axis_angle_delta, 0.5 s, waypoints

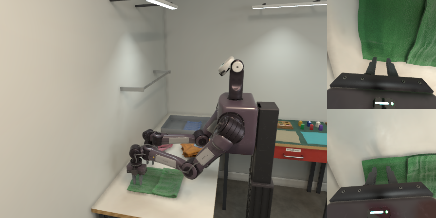R 585 -121 859, 0 0 -100, -100 0 0, 28. L 590 112 858, 0 0 -100, -100 1 0, 28. Base. Camera 101 1254 1713, 25 -92 -31, -97 -25 -4

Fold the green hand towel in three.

right position: 0.6 0.0 -0.4; rotation: 0.02 1.00 -0.01 0.4
left position: 0.5 0.0 -0.3; rotation: -0.05 1.00 -0.04 0.4
base: 5.2 0.0 0.1
